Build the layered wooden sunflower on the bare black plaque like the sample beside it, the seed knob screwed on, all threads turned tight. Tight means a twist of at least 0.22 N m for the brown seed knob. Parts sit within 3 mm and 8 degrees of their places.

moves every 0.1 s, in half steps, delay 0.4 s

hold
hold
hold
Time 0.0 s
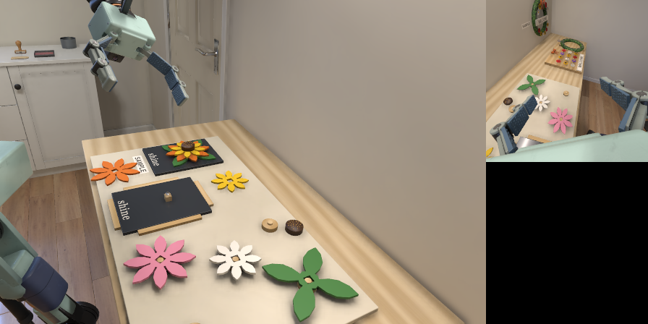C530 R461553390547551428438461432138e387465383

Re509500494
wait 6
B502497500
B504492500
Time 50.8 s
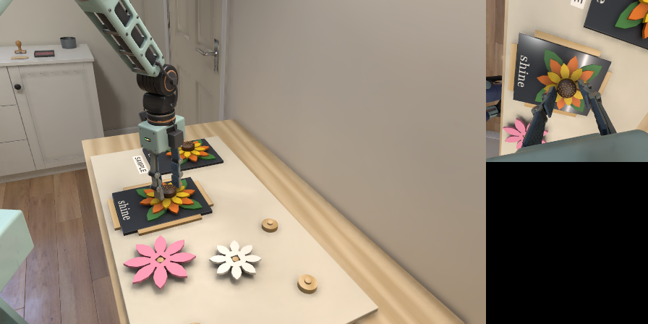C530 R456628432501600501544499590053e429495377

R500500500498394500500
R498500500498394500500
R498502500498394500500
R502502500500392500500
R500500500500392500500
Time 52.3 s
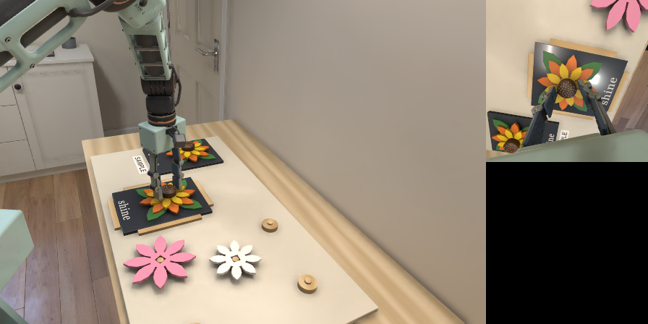C530 R456628432501600501449501414053e457503364

R500502500498392498500
R500500500498392498500
R500500500500394500500
R500502498500396500500
R500502500498404500500e523528486
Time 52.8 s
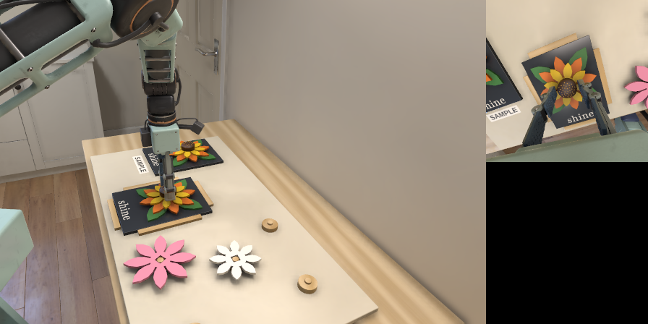C530 R456628432501600501547500412053e466510360

R500500500498422500485
R500500500500452500500
R500500500500482500500
hold
hold
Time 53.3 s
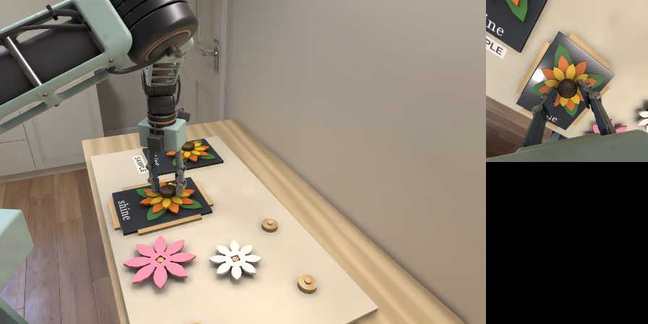C530 R456628432500600501599500486053e472516357

hold
R498500500500500500493
R498500500500500500504
hold
hold
R500500500500532500500
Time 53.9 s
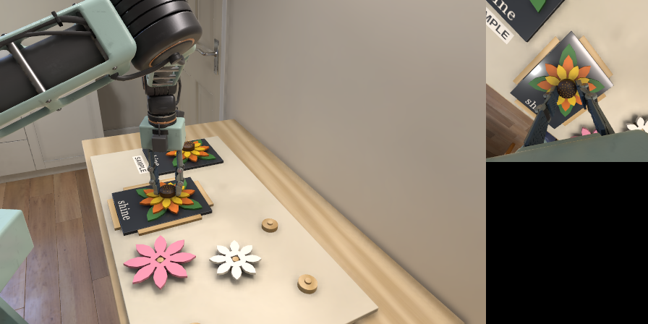C530 R456628432500600501600500500043e473518356

R500500500500566500500
R500500500502590500500
R500500500502602500500
R500500500502608500500
R500500500502610502500e480478510
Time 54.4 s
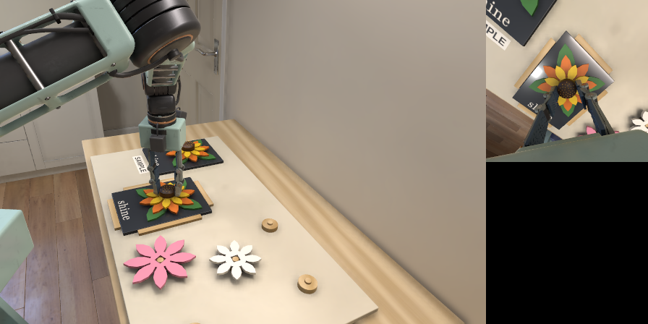C530 R456628432501600501599500484043e473517356

R500500500502610502500
R500500500502610502500
R500500500502608500500
R500500500502610500500
R500500500504610501500
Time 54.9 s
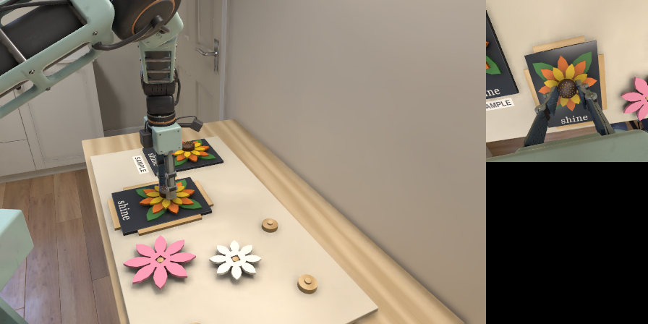C530 R456628432501600501542500409043e467510360

R500498502504610501500
R500498502502608500500
R500498502502610498500e469482514
R500498500502610498500
R500498500502610500500
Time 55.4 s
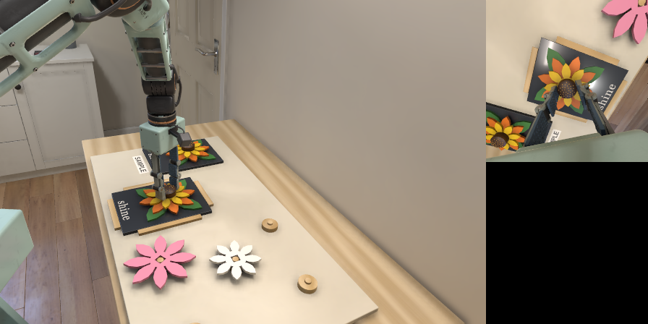C530 R456629432500600500445500417043e459504364

R500498500502608500500
R500498500502608500500
R502498500502610500500
R500498502502608500500
R500498502502608500500
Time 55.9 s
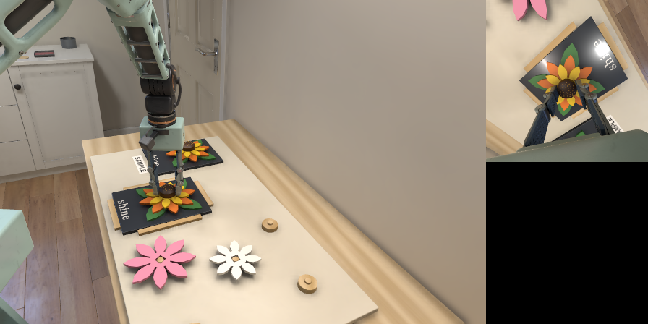C530 R456629432500600501400500505043e451500368

R500498500502612500500
R500498500502610500500
R502498500502606500500
R502498500502608500500
R500498500502608500500
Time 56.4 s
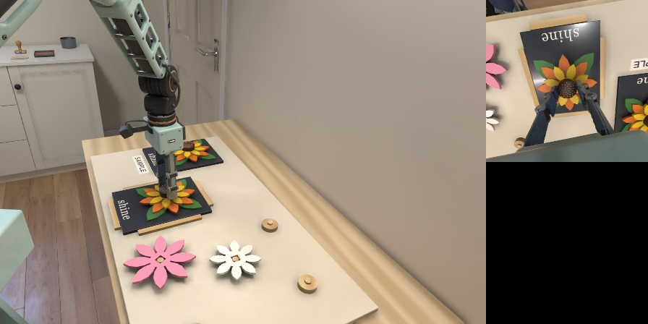C530 R456629432500600501453499588043e441496372

R500498500502610498500
R500498500502612498500
R500498500502610498500
R502500498504610499500
R502500498504608499500
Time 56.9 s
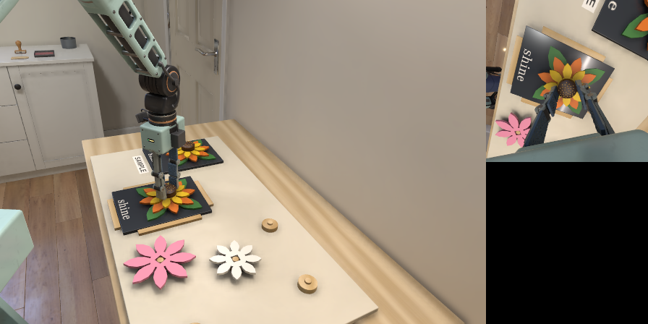C530 R456629432500600500551500586042e431496377

R502500498502608498500
R500498500500596498500
R500498500500580498510
R500498500500546498500e467508514
R500498500500518498500
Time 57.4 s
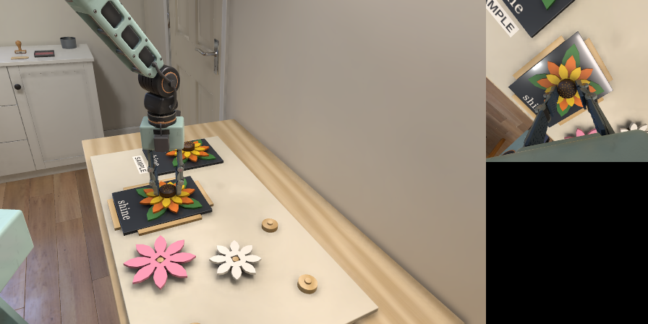C530 R456629432500600501600500501043e421496381

hold
R500502498
hold
hold
hold
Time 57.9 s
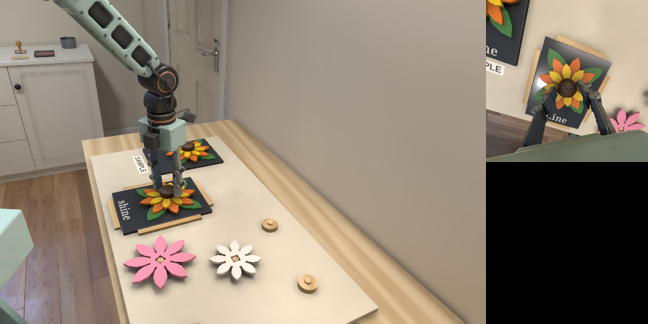C530 R456628432501600501588500453053e413498385

hold
R500500500500468500500
R500500500498434500500
R500500500498410500500
R500500500498398500500
R500500500498392500500
R500500500498390500500
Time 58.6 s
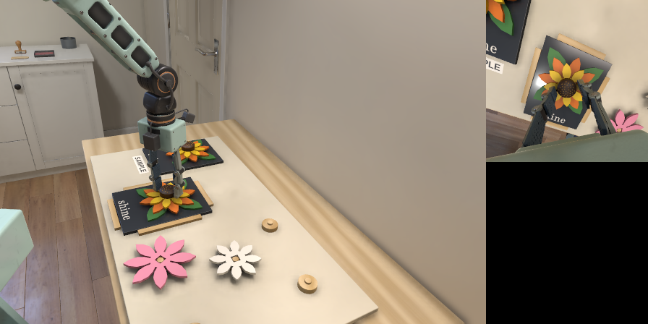C530 R456629432501600501592500462053e414498384

R500500500498390500500
R500500500498392500500
R500500500498392500500
R500500500498390500500
R500500500498392500500
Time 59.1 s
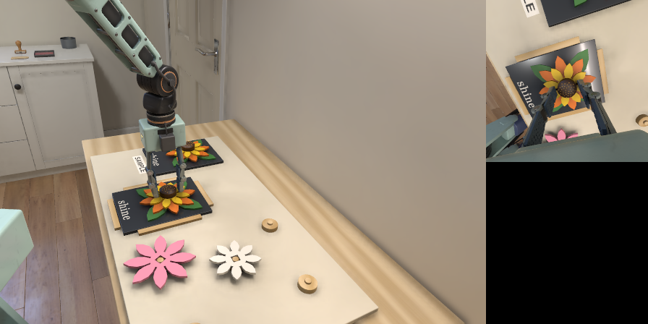C530 R456629432501600501585499553053e423496380

R500502500498392500500
R500502500498392500500
R500500500498392500500
R500500500498392500500
R500500500498390500500
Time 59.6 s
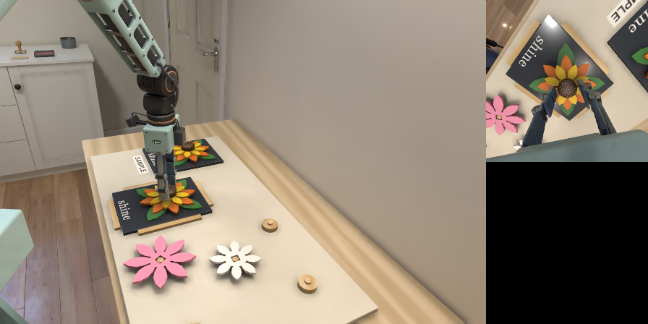C530 R456629432501600501499499600053e432495376

R500502500498390500500
R500502500498390500500
R500500500498390500500
R500500500498392500500
R500502500498392500500
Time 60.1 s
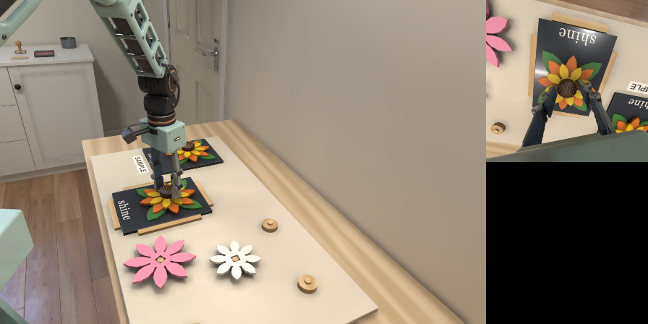C530 R456629432501600501414500551053e442496372

R500500500498390500500
R500500500500390500500
R500500500500390500500
R498502500498390498500
R498502500498390498500
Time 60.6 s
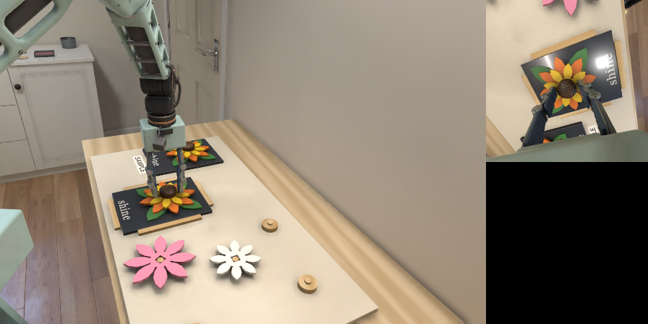C530 R456629432501600500412501453053e451500367

R498500500498392500500
R502500500498390500500
R502502500498390500500
R500502500498392500500
R498500500500390500500
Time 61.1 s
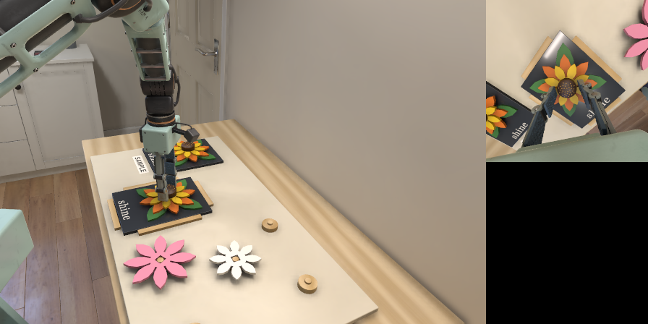C530 R456629432501600501495501400053e460505363

R500500500500392500500
R500500500498404500500e523526486
R500500500498420498480
R500500500500452498500
R498502500500482500500
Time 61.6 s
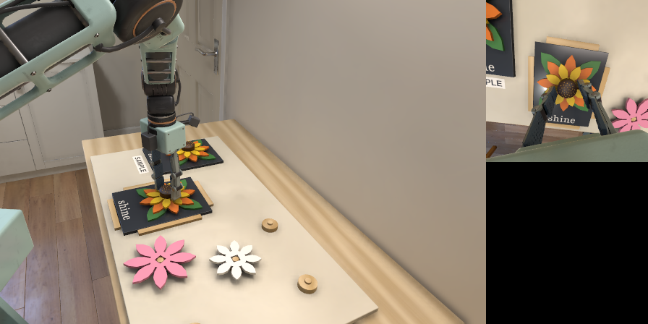C530 R456629432501600501583500444053e468511359

hold
hold
hold
hold
R498502500500532502500
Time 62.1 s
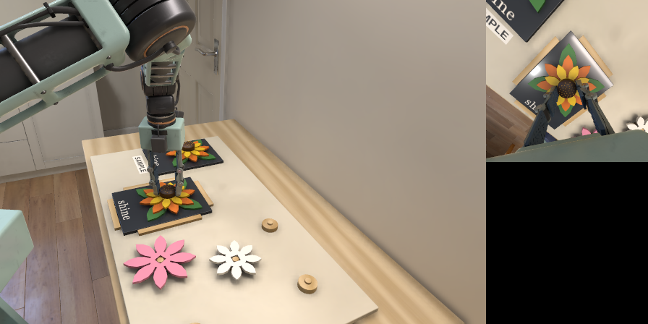C530 R456629432501600501600499500043e471515357

R498502500502566502500
R498502500502590502500
R498500500502602502500
R498500502502608502500
R498500502502608502500e480480510
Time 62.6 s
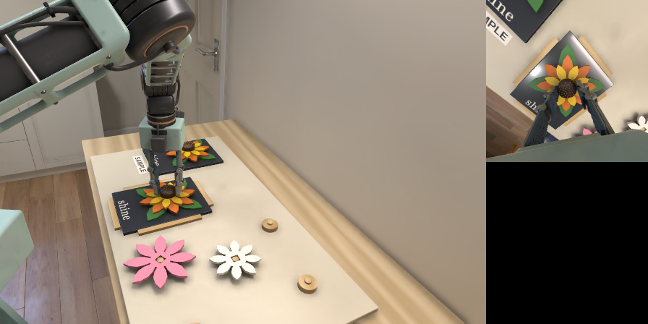C530 R456629432501600501600499492042e471515358

R498500502504610503500
R500500502504610501500
R500500502504608501500
R500500502504610501500
R500500502504610501500
